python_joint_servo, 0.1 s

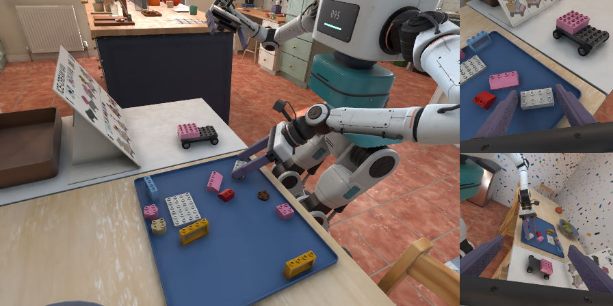R joints 28 53 -3 98 -54 90 -83, 426 -212 1033, 2 95 -31, 91 11 40, 128. L joints 56 72 -91 127 -163 38 63, 469 219 774, 66 -30 -69, -41 -91 1, 75. Torso joints 304. Camera 642 804 1233, -19 -80 -57, -98 20 5
right.servo_j([0.495, 0.922, -0.061, 1.718, -0.943, 1.563, -1.444])
right.gripper.move(0.128)
left.servo_j([0.975, 1.254, -1.593, 2.211, -2.847, 0.671, 1.108])
left.gripper.move(0.075)
torso.move(0.304)

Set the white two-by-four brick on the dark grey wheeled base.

right.servo_j([0.493, 0.921, -0.061, 1.718, -0.944, 1.562, -1.446])
left.servo_j([0.836, 1.244, -1.462, 2.193, -2.852, 0.667, 1.065])
